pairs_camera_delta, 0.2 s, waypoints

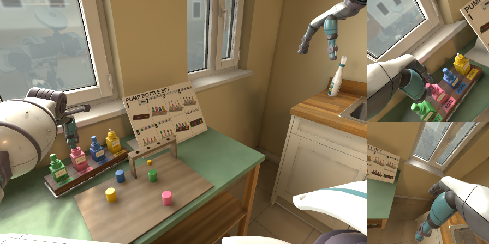R 501 -263 781, 2 89 46, -24 -44 86, 119, tips 21 -14 152, 30 130 154, 6 130 155. L -431 78 810, -2 86 51, 46 46 -76, 7, tips 21 -42 153, 34 -71 154, 9 -68 154. Base. Camera 1455, -2 -89 -46

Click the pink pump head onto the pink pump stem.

R: position x=+0 y=+0 z=-1 | L: position x=+0 y=-6 z=-3 grip=-7 thumb thumb_x=+2 thumb_y=-17 thumb_z=-6 index index_x=-3 index_y=+11 index_z=-4 middle middle_x=+0 middle_y=+6 middle_z=-2 | base forward=+0 left=+0 turn_left=+0.0
